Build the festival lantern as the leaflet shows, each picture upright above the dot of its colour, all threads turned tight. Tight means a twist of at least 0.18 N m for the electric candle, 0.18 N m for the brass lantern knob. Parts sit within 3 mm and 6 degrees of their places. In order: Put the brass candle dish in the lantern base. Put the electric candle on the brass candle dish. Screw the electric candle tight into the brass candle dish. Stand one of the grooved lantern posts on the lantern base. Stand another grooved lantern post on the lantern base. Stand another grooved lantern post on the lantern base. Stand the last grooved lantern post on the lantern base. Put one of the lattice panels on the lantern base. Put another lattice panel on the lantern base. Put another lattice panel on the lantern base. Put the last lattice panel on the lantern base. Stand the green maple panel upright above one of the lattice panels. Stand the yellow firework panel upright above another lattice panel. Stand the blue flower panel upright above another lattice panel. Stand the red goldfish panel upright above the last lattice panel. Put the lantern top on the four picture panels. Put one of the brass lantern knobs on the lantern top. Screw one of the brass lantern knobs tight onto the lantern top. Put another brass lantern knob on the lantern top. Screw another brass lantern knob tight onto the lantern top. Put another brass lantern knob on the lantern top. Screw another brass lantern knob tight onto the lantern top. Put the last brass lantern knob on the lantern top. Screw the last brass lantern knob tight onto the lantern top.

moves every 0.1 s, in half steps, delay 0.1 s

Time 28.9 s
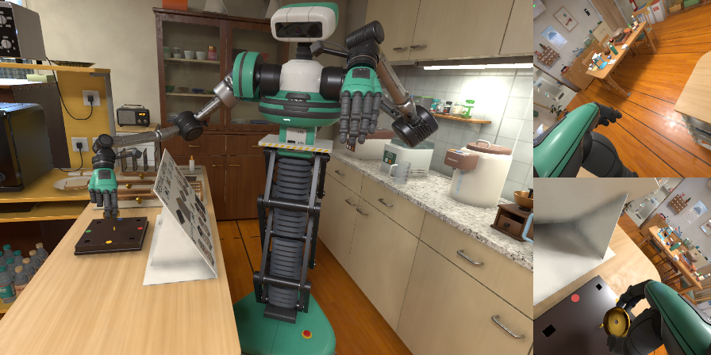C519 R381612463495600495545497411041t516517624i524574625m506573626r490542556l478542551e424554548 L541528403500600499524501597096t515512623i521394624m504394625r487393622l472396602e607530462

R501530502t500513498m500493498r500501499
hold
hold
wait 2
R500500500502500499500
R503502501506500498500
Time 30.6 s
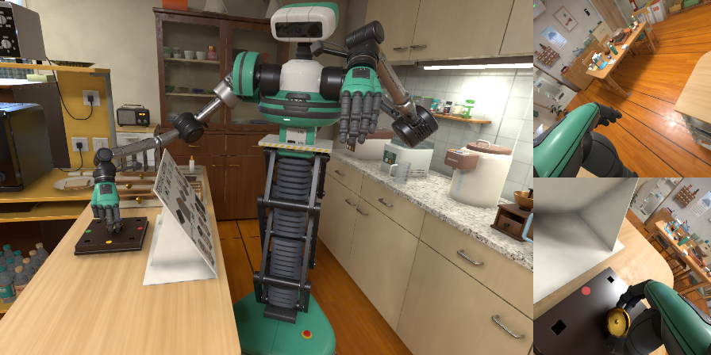C519 R382622463497600500545501411041t515518624i524574625m506573625r490543556l478542551e425554541 L541528404500600499524501597096t515512623i521394624m504394625r487393622l472396602e607530462

hold
R500498500
hold
hold
hold
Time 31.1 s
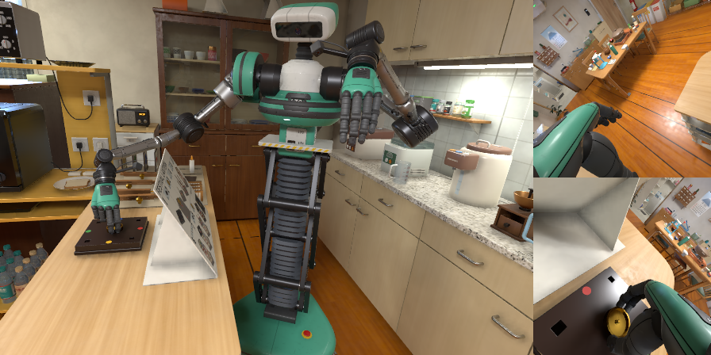C519 R382622463497600500545501411041t515517624i524574625m506573625r490543556l478542551e425554541 L541528404500600499524501597096t515512623i521394624m504394625r487393622l472396602e607530462

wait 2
Rt500507499i500496500m500496499
R500500500t500501500i500499500m500499500
Rt500499500i500501500m500501500
Rt500499500i500502500m500502500
Rt500499500i500503500m500503500
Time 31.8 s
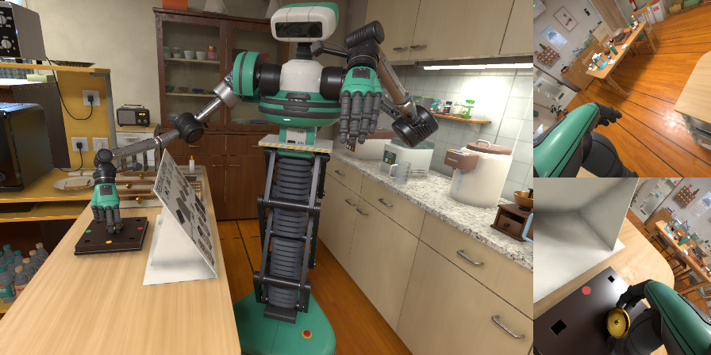C519 R382622463497600500545501411045t515515624i524575626m506575626r490543556l478542551e425554541 L541528404500600499524501597096t515512623i521394624m504394625r487393622l472396602e607530462

Rt500498500i500503500m500503500
Rt500493500i500509500m500509500r500499502l500499501
Rt500494500i499510500r500498506l501498505
Rt500496500i499509500r500499504l500499504
Rt500499500i500503500r500498504l500500504
Ri500499500r500499505l501499504
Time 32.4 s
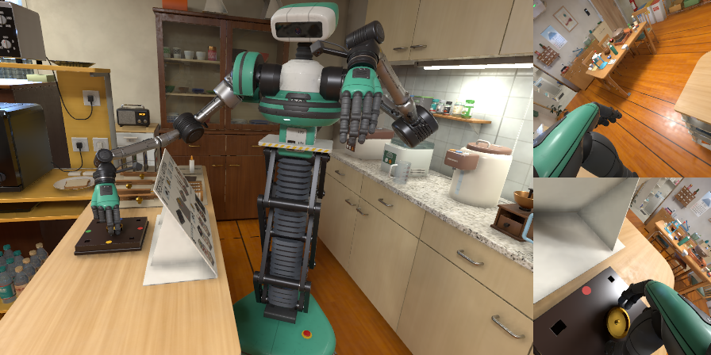C519 R382622463497600500545501411061t515509625i523586626m506584626r490541560l478540554e425554541 L541528404500600499524501597096t515512623i521394624m504394625r487393622l472396602e607530462

Ri500497500l501499504
Ri500498500m500501500r500501503
Rr500500502
Rr500500501l500500501
R499492510500502500500t500505500i500496500m500495500
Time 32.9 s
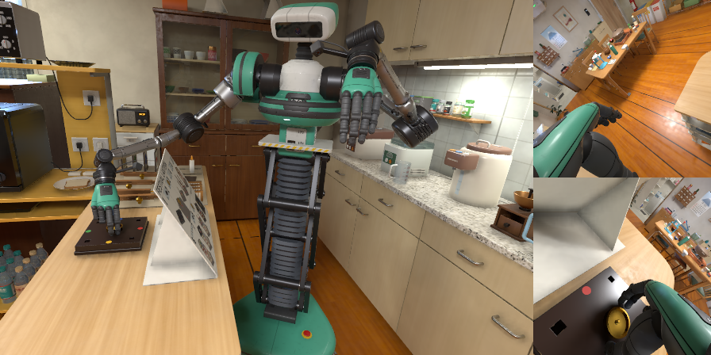C519 R382622463497600500545501411061t515509624i523585626m506584625r490540566l479539559e425554541 L541528404500600499524501597096t515512623i521394624m504394625r487393622l472396602e607530462

R497476528500506500500i500491500
R495466557500512500500i500496500m500495500
R493466587500520500500t500504500m500499500
R490470610502524499500t500504500i500501500m500499499
R487470621502526499500t500504500m500506499
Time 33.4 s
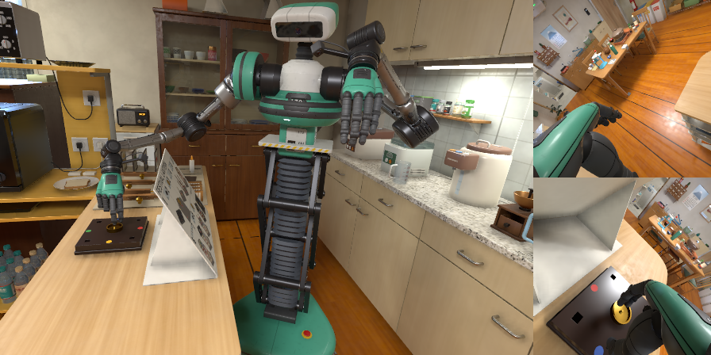C519 R381616476496600500536502407052t515515625i524580626m506584626r490540566l478539560e425556555 L542528403500600500524500597096t515512623i521394624m504394625r487393622l472396602e607530462

R490468618502526499500i500497500m500499500
R493470615502526499500t500506499i500495499m500494499r500500498l501500498
R493470613502524499500t500501500i500496500m500495500r500500501l501500500
R492472614502524499500i500498500m500495500r500500501
R493472615502526499500m500495500r500500501l500500501
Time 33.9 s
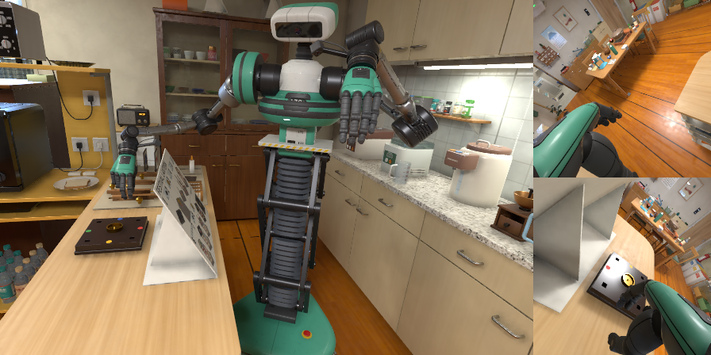C519 R379607507497600501513501401045t515519624i524576625m506583626r490540566l479539559e435554587 L541528403500600500524500597096t515512623i521394624m504394625r487393622l472396602e607530462

R496472616501526497500
R498474616499524498500m500499500
R501476617500524500500m500497500
R503480616502526499500
R506480616502526499500
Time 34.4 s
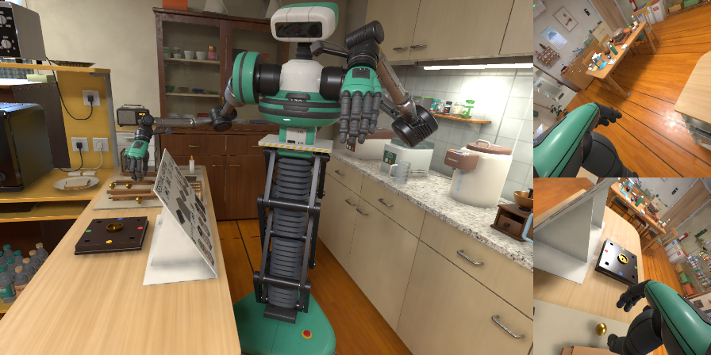C519 R379601534497600500493500400043t515518625i524575625m506577625r490540566l479539560e448552600 L541528404500600499524501597096t515512623i521394624m504394625r487393622l472396602e607530462

R508482617502526499500
R512484615502526499500e569502524
R515488613500526500500e568514508
R518490613500524500500e565508507
R521490614502524499500
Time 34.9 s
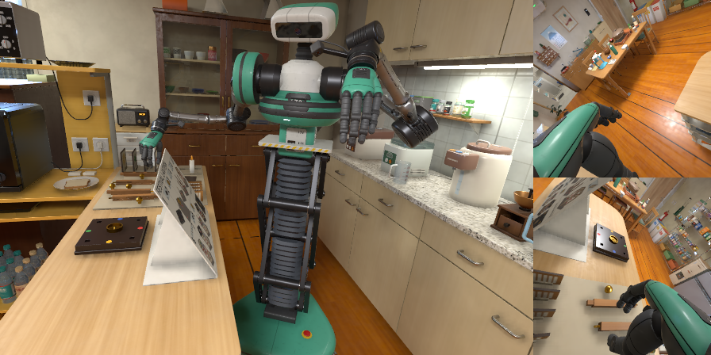C519 R381597563497600501470500405042t515518625i524575625m506575625r490540566l479539560e466552608 L541528404500600499524501597096t515512623i521394624m504394625r487393622l472396602e607530462

R522492613501526497500
R525496613499526498500
R527498612500526500500e547506495
R530498613502524499500e544510490
R532500609502524499500e537504494
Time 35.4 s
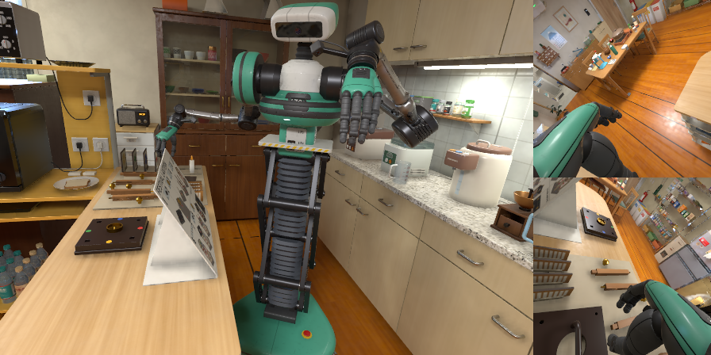C519 R388595595498600501448500415042t515518625i524575625m506575625r490540566l479539560e482551610 L541527404500600499524501597096t515512623i521394624m504394625r487393622l472396602e607530462

R532500609500526500500e529510490
R532502609500526500500e515526476
R532502609500524500500e501534468
R532502609502524499500e489528473
R533504608502524499500e489510491
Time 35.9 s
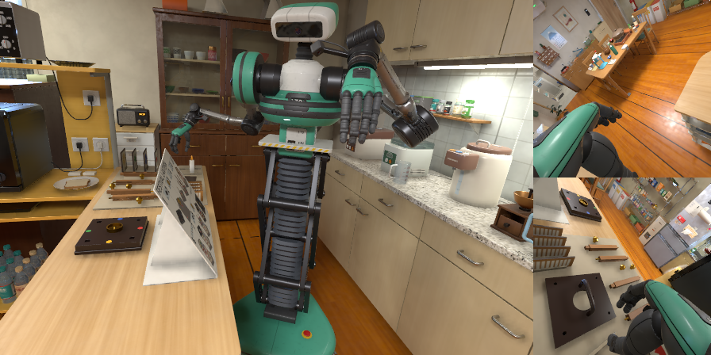C519 R396595624498600501430499429042t515518625i524575625m506575625r490540566l479539560e485557605 L542528404500600499524501597096t515512623i521394624m504394625r487393622l472396602e607530462

R532504606502524499500e494492509
R526510589502520499500
R514526550502512499500
R505532518
R499522503
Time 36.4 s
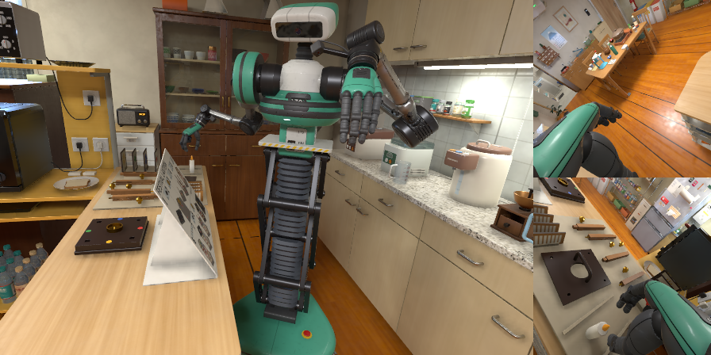C519 R401599642498600501421500439042t515518625i524575625m506575625r490540566l479539560e484555606 L542527404500600499524501597096t515512623i521394624m504394625r487393622l472396602e607530462

hold
hold
hold
R503518501
R502540499
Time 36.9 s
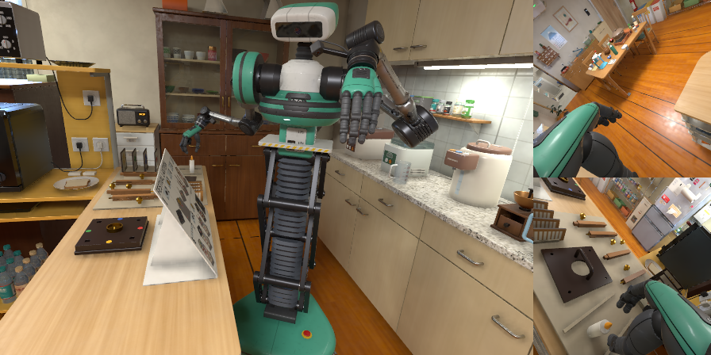C519 R401601642499600502421500439042t515518625i524575625m506575625r490540566l479539560e483555606 L541528404500600499524501597096t515512623i521394624m504394625r487393622l472396602e607530462

R502554499
R499554498
R500548500
R500538500
R500520500
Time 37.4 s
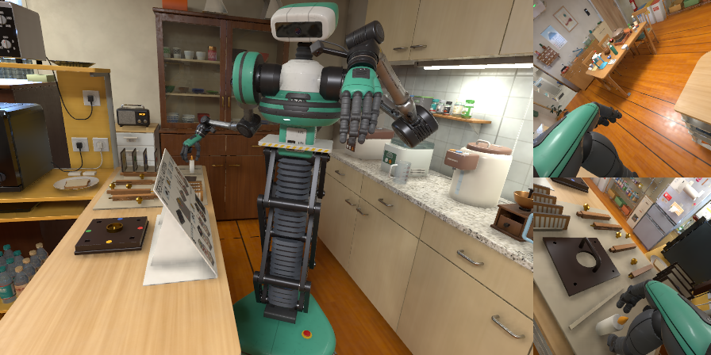C519 R401614642499600502421500439042t515518625i524575625m506575625r490540566l479539560e481557604 L541528404500600499524501597096t515512623i521394624m504394625r487393622l472396602e607530462

R502506499
hold
hold
Rt500503500i500497500m500497500
Rt500505500i500495500m500495500
Ri500495500m500495500
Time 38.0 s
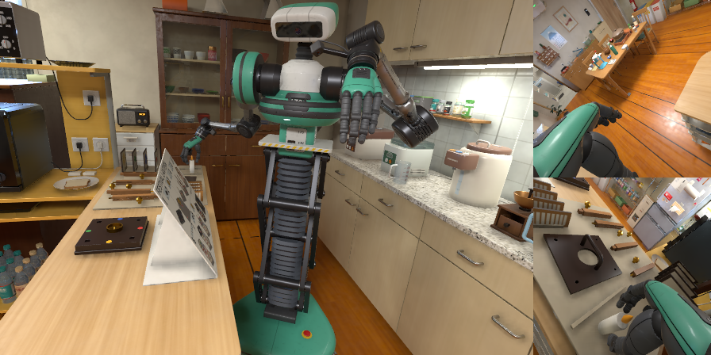C519 R401615642499600502421500439041t515519625i524575625m506575625r490540566l479539560e481558604 L541528404500600499524501597096t515512623i521394624m504394625r487393622l472396602e607530462

R500500500t500505500i500495500m500495500
Rt500505500i500495500m500495500
Ri500495500m500495500
Rt500505500i500495500m500495500
Rt500505500i500495500m500495500
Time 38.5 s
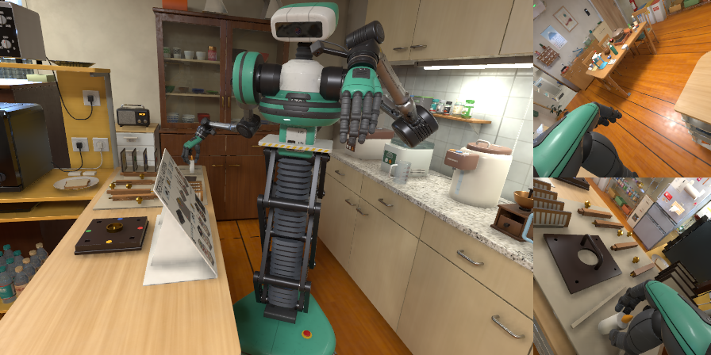C519 R401615642499600502421500439025t515526625i524566626m506566625r490540566l479539560e481558604 L541528404500600499524501597096t515512623i521394624m504394625r487393622l472396602e607530462

Rt500501500i500495500m500495500
Rt500502499i500499499m500499499
Rt500510497i499497499m500496498r500500499l500500499
Rt501519495i499494498m500494497r500500497l500500497
R500496500t502522493i499491497m500490496l501500497
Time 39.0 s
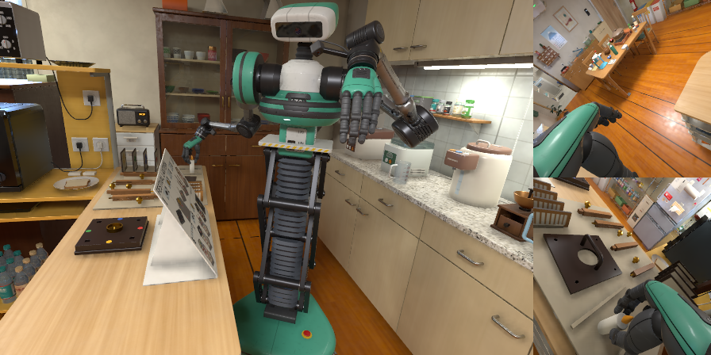C519 R401615642499600502421500439020t515528624i523563625m506563625r490540566l479539559e481558604 L541528404500600499524501597096t515512623i521394624m504394625r487393622l472396602e607530462

R500476500i499490497r500500497
R500456500m500489496r500500497l501501497
R500450500i498490497
R498458501r500500497
R500474500r500501497l500500498
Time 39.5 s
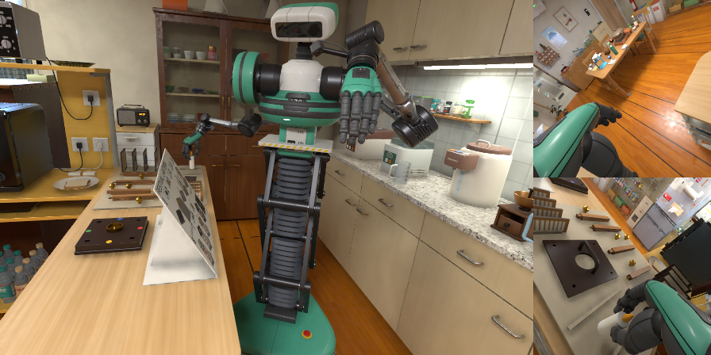C519 R401609642498600502421500439018t515530624i524562625m507564626r490540561l479540555e483557605 L541528404500600499524501597096t515512623i521394624m504394625r487393622l472396602e607530462

hold
Rr500501497l500500498
hold
R499496498
R493482483500496500500m499489495r499501499l500501499
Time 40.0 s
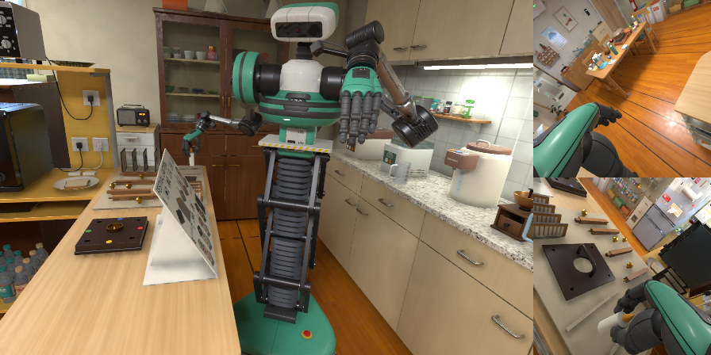C519 R401605641499600502421500439018t515530624i524562625m507563626r490541557l479540552e483556605 L541528404500600499524501597096t515512623i521394624m504394625r487393622l472396602e607530462

R487466463498492501500
R479460432498484501500
R473462410498478501500r500502499l500501499e501516483
R469464396498476501500
R466464395497476502500
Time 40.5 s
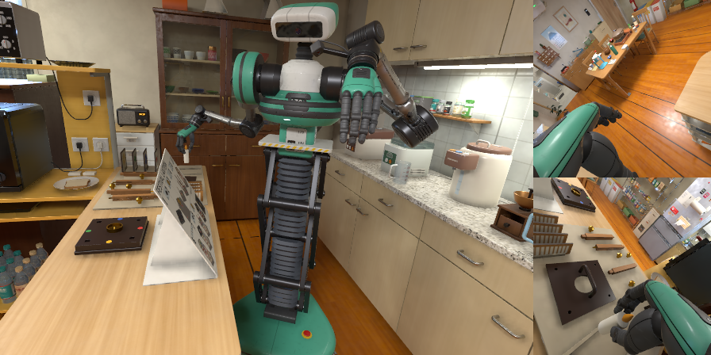C519 R396596624497600501430499428018t516530624i524562625m506563625r490543556l478542551e484559603 L542528404500600499524501597096t515512623i521394624m504394625r487393622l472396602e607530462

R466464395497476502500
R466464395497476502500
R469464396496474501500
R469464396496474501500
R468466394497476502500
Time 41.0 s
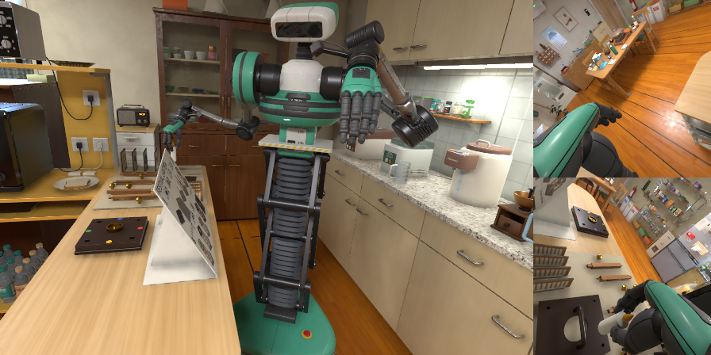C519 R389588599496600499446497416018t516530624i524562625m506563625r490543556l478542550e480560601 L541528404500600499524501597096t515512623i521394624m504394625r487393622l472396602e607530462

R469470393497476502500
R474474392496474501500
R477478390496474501500
R479484389496474501500e453512476
R480488388496474501500
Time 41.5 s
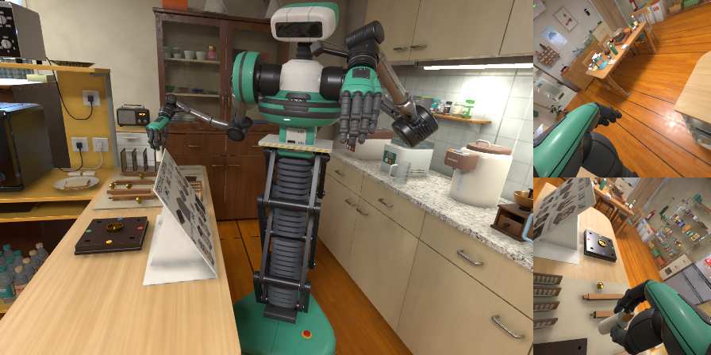C519 R382581568496600495468494405018t516530624i524562625m506563625r490543556l478542550e467562597 L541528404500600499524501597096t515512623i521394624m504394625r487393622l472396602e607530462

R482494387496474501500
R484498386497474502500
R488504385497474502500
R491506386496474501500
R495512388496476501500
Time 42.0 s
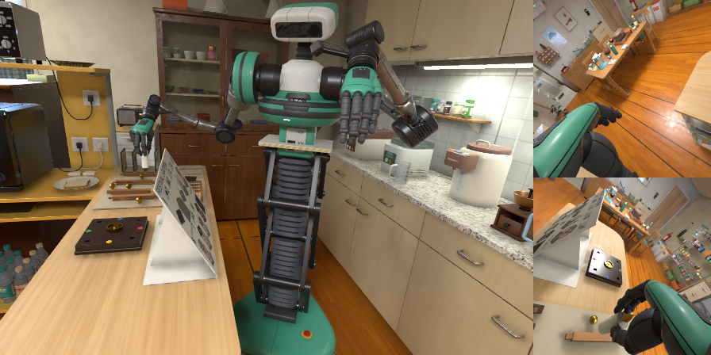C519 R379581542497600492489492401018t516530624i524562625m506563625r490543556l478542550e456563591 L541528404500600499524501597096t515512623i521394624m504394625r487393622l472396602e607530462

R497516387496476501500
R499520387496474501500
R502524388496474501500
R503528390496476501500
R505532388496476501500
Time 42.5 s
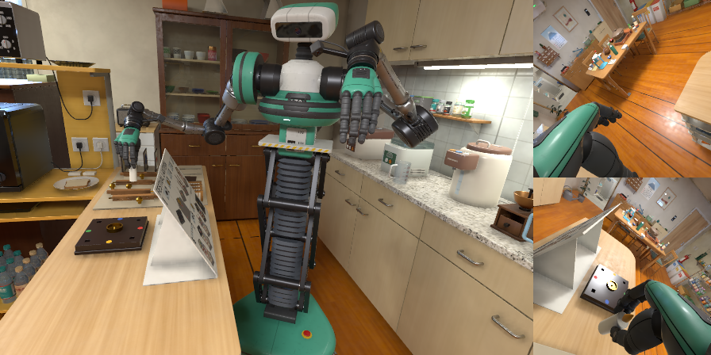C519 R378587510500599489514489402018t516530624i524562625m506563625r490543556l478542550e442563578 L541528404500600499524501597096t515512623i521394624m504394625r487393622l472396602e607530462

R505532388496476501500
R506532390494476499500
R506530390494476499500
R508532389496474501500
R506532390496476501500
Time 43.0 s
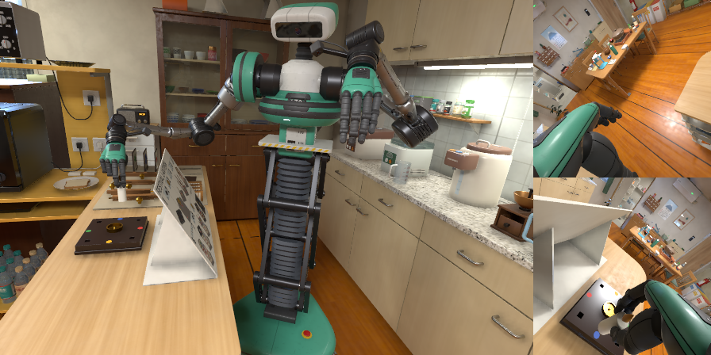C519 R380595484503599487532487406018t516530624i524562625m506563625r490543556l478542550e433562565 L541528404500600499524501597096t515512623i521394624m504394625r487393622l472396602e607530462

R506532397496478501500
R505538432496486501500
R503540469
R503530493497498499500
hold
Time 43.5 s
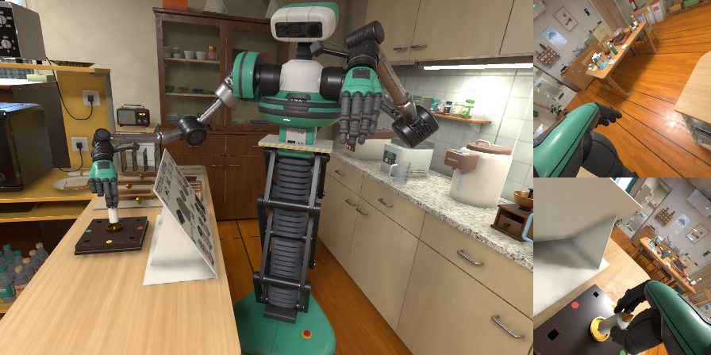C519 R380604467505599486544485412018t516530624i524562625m506563625r490543556l478542550e428558547 L541528403500600499524501597096t515512623i521394624m504394625r487393622l472396602e607530462

hold
hold
hold
R502502499
R501506497502500499500
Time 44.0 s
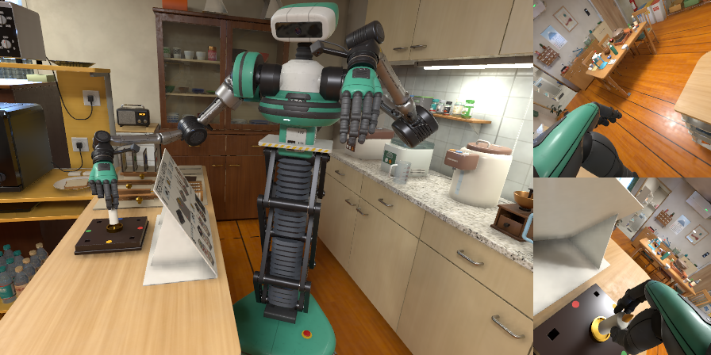C519 R380605467505599485545484412018t516530624i524562625m506563625r490543556l478542550e428558546 L541528403500600499524501597096t515512623i521394624m504394625r487393622l472396602e607530462

R500508500
R500506500
R500506500
R502504499
R502504499
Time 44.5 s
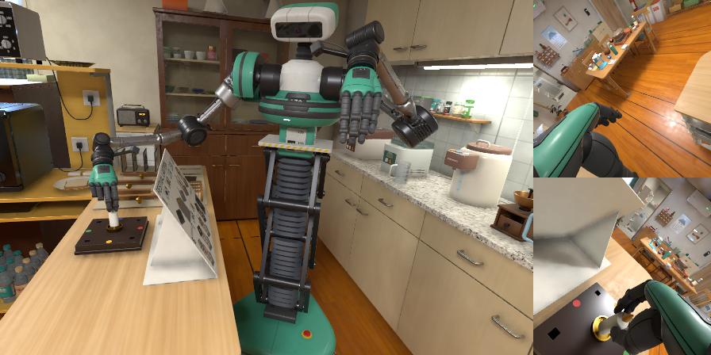C519 R380607467506599486545485412018t516530624i524562625m506563625r490543556l478542550e428558545 L541528404500600499524501597096t515512623i521394624m504394625r487393622l472396602e607530462

hold
R500502500
R501502497
hold
R502502496
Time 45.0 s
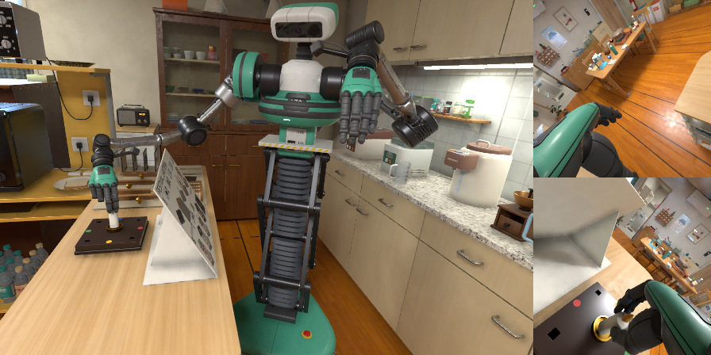C519 R381608466506599486545485412018t516530624i524562625m506563625r490543556l478542550e428558545 L541528404500600499524501597096t515512623i521394624m504394625r487393622l472396602e607530462

hold
R503502498
R502502499
R502504496
R503502493507500503500
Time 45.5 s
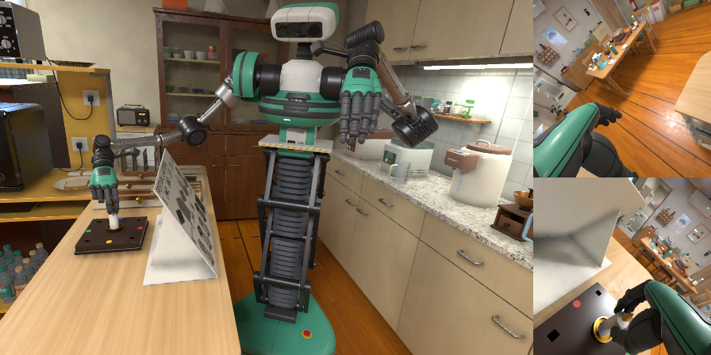C519 R381608466506599486545485412018t516530624i524562625m506563625r490543556l478542550e428558545 L541528404500600499524501597096t515512623i521394624m504394625r487393622l472396602e607530462

R504500492513500506500
R503498493516500509500t501517495i498487496m500487495
R503500491514500507500
R504500492512500507500t500512497i498492497m500491497
R503502493508500504500t500515496m500493497
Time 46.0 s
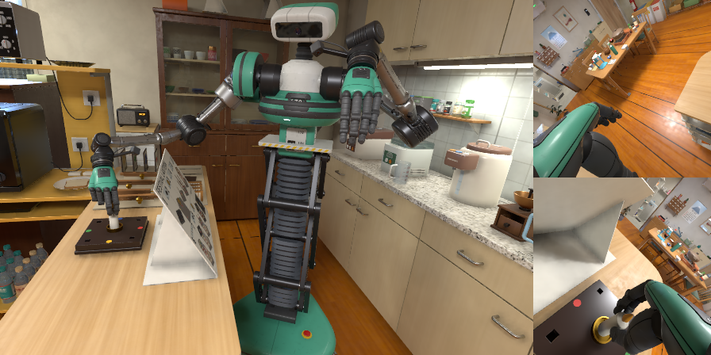C519 R382608464501600497545497411017t516529625i524561625m506562625r490543556l478542550e427557543 L541528404500600499524501597096t515512623i521394624m504394625r487393622l472396602e607530462

R502502496504500502500t501519494m500493497
Rt501517495m500495498
Rt501520494m500494497
Rt501521493i499493498m500493497
R500500500t501522493i499492498m500492497
hold
Ri498492497
R501500497
Rt500518494i498493497m500493497
R501500497501494502500t500508498i500497499m500497499
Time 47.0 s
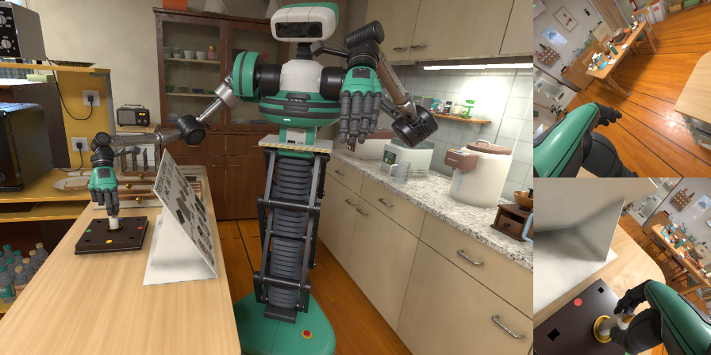C519 R382608464499600499545500411018t516528625i523561625m506562625r490543556l478542550e427557543 L541527404500600499524501597096t515512623i521394624m504394625r487393622l472396602e607530462

R501502494503486501500t500499500i501500500m500501500
R501502494504468502500i500501500
R502500496505446504500t500499499i500502500m500503500
R501500497507420510500t499500499i500503500m500503500
R501498497508402516500t499498499i500506500m500505500
